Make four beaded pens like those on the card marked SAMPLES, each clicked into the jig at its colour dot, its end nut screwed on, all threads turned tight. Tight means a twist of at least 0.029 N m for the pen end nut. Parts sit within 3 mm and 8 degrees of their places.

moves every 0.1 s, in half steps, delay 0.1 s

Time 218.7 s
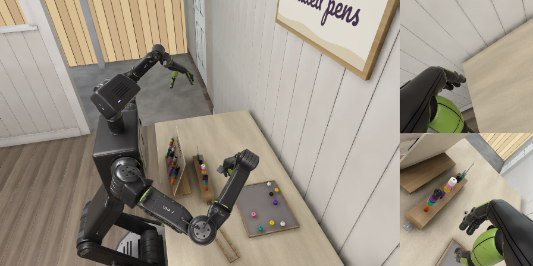C538 R531716442501600501464499593029t514525624i524569626m506569625r490540566l479539560e499695368 L472671579500600500405500470096t515512623i521394624m504394625r487393622l472396602e392671589

R557536421
R555540421
R554544423
R552546424
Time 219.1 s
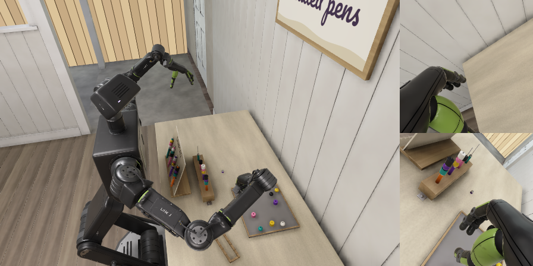C538 R544725426501600501464500593029t514525624i524569626m506569625r490540566l479539560e496696364 L472671579500600500405500470096t515512623i521394624m504394625r487393622l472396602e392671589

R552550426
R548552430
R542552441
R531546454
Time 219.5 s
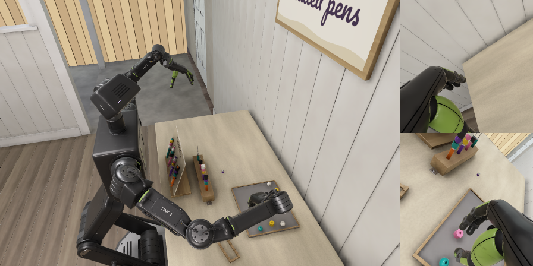C538 R556738409501600501464499593029t514525624i524569626m506569625r490540566l479539560e498696366 L472671579500600500405500470096t515512623i521394624m504394625r487393622l472396602e392671589

R519536472
R508524485
R502510496
R498502498
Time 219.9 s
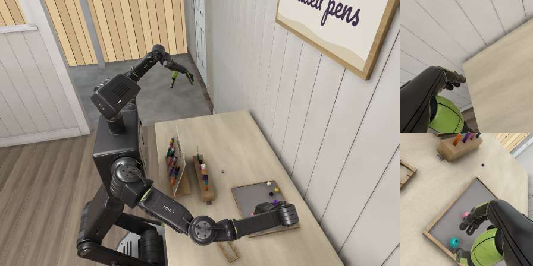C538 R559743405501600501464500593029t514525624i524569626m506569625r490540566l479539560e499697369 L472671579500600500405500470096t515512623i521394624m504394625r487393622l472396602e392671589

hold
hold
R498504500
R498512500502502500500
R498522500
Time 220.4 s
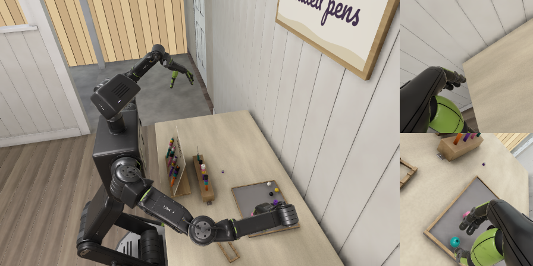C538 R559744405501600500464500593029t514525624i524569626m506569625r490540566l479539560e499697369 L472671579500600500405500470096t515512623i521394624m504394625r487393622l472396602e392671589

R498526498
R498524498
R498518498
hold
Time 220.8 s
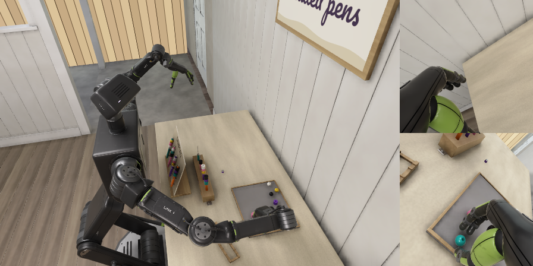C538 R559749405501600501465499594029t514525624i524569626m506569625r490540566l479539560e498699369 L472671579500600500405500470096t515512623i521394624m504394625r487393622l472396602e392671589

hold
Rt501500500
hold
Rt501505500i500494500m500495500
hold
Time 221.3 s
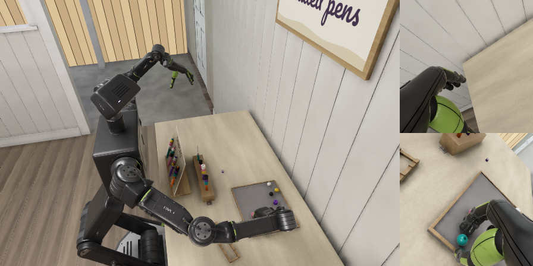C538 R559750405501600501465499594029t515525624i524569626m506569625r490540566l479539560e498700370 L472671579500600500405500470096t515512623i521394624m504394625r487393622l472396602e392671589

Rt500502500i500494500m500495500
Rt501500500i500493500m500495500
R498500500i500494500m500495500
Ri500493500m500494500
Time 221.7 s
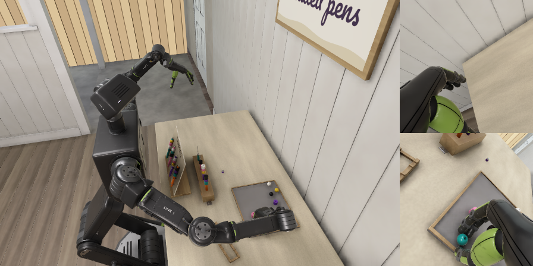C538 R559750405501600501465499594021t515525625i524561626m506562626r490540566l479539560e498700370 L472671579500600500405500470096t515512623i521394624m504394625r487393622l472396602e392671589

Ri500493500m500494500
Ri500493500m500494500
Rm500494499
Rt500504499i499497499m500499499
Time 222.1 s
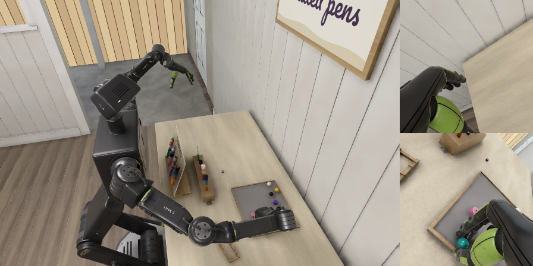C538 R559750405501600501465499594014t515525625i524553626m506555626r490540566l479539560e498700370 L472671579500600500405500470096t515512623i521394624m504394625r487393622l472396602e392671589

Rt500509498i499496498m500498498r500500499l500500499
Rt501513497i499496498m500497498r500500497l501500497
R498498498
R498488500m500496498r500500497
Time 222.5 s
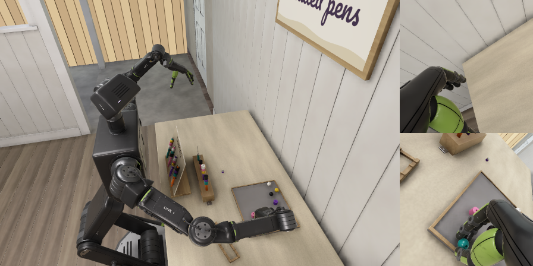C538 R559751405501600501465499594011t515526624i524550625m506555625r490540564l479539558e498700370 L472671579500600500405500470096t515512623i521394624m504394625r487393622l472396602e392671589

R496474502t501511498r500500497l501500497
R493460507t501508499
R486450516t500506499i499498499r500500497
R470448538l500501498
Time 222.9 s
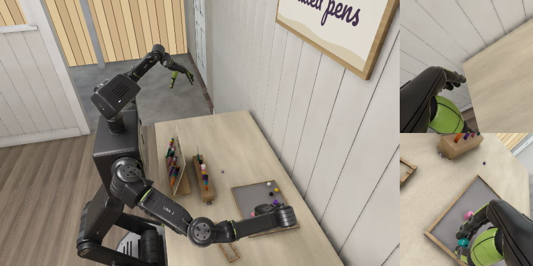C538 R558745406501600501465499594010t515528624i524550625m507556625r491540561l480539555e498698368 L472671579500600500405500470096t515512623i521394624m504394625r487393622l472396602e392671589

R454452560r499501498
R442458575
R439458581t500508498l500501499
R435462584t500509498m499494498r500501499
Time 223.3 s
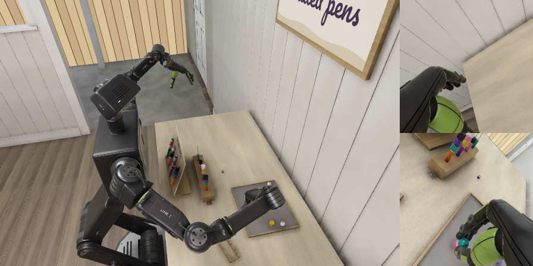C538 R548735420502600501465500594010t515528625i524550625m507556625r490541559l479540553e495698363 L472671579500600500405500470096t515512623i521394624m504394625r487393622l472396602e392671589

R435464584i499497499r500501498l500501499
R435466584l500501498
R437466586m500494497r500501498
R435466586500498502500t500507498i500498499r500501499
